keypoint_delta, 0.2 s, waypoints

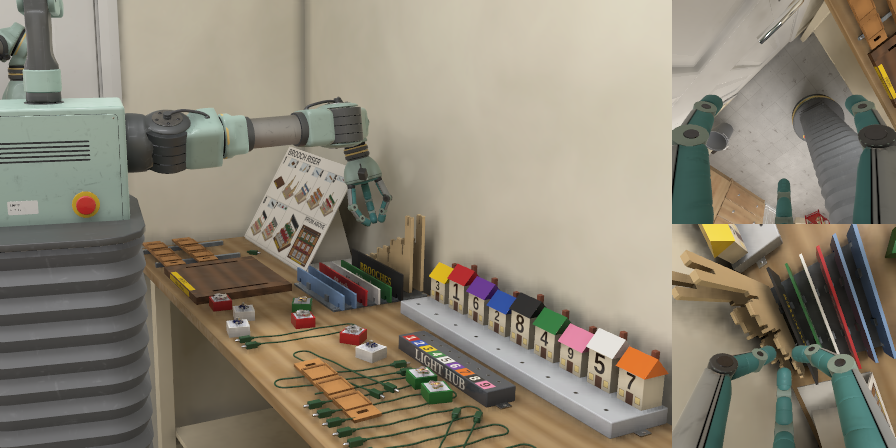R 94 499 2066, 26 96 -13, -83 29 47, 22, tips 0 -19 147, 16 9 147, -16 9 147. L -753 326 2127, 0 100 0, 96 0 27, 142, tips 0 82 147, 71 -41 147, -71 -41 147. Base. Camera 666, 0 24 97, 100 -1 0

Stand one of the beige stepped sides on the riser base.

R534532510499499498508497496t500500500i500500499m500501499 L500500500500500500500500500 B500500500
